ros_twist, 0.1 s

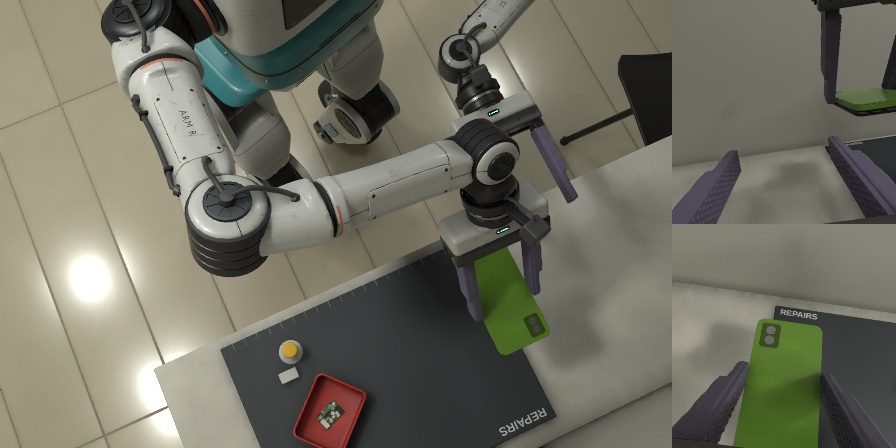R 582 -110 157, 52 -17 -83, -32 -95 0, 75. L 526 33 110, 95 -32 -1, -32 -95 0, 94. Camera 553 -395 1218, -18 17 -97, 68 73 0

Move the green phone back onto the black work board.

right_twist: {linear: {x: -0.070, y: -0.276, z: -0.097}, angular: {x: 0.00, y: 0.00, z: 0.00}}
right_gripper: {position: 0.060}
left_twist: {linear: {x: -0.057, y: 0.077, z: 0.002}, angular: {x: 0.00, y: 0.00, z: 0.00}}
left_gripper: {position: 0.094}
